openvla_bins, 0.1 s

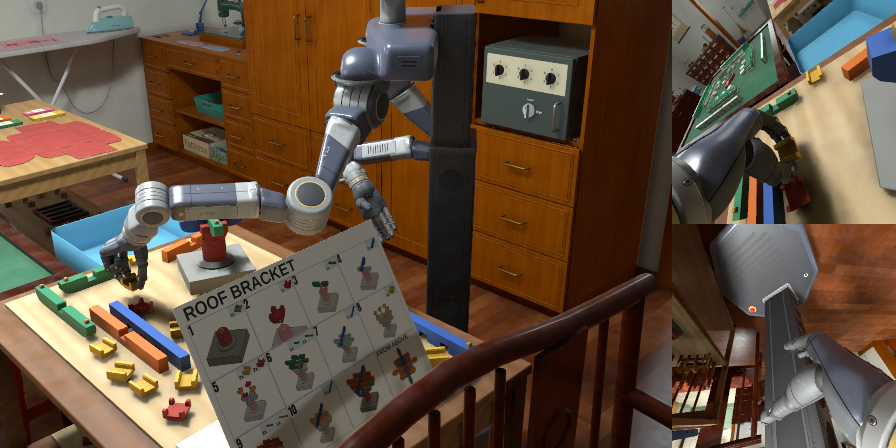R 111 -2 2112, 27 49 -83, 37 74 56, 96, tips 15 -12 123, 21 106 124, 4 106 125, -13 107 122, -28 104 102. L -433 118 1628, 1 91 41, 80 24 -55, 31, tips 15 -23 124, 24 -68 126, 6 -69 125, -10 -40 60, -21 -40 54. Base. Camera 1606, -3 -92 -40

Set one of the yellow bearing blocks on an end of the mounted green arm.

128 128 128 128 128 128 255 128 128 128 128 128 128 128 128 128 128 128 128 128 128 128 141 112 125 127 111 120 44 128 128 128 128 128 128 128 128 128 128 128 128 128 128 128 128 128 128
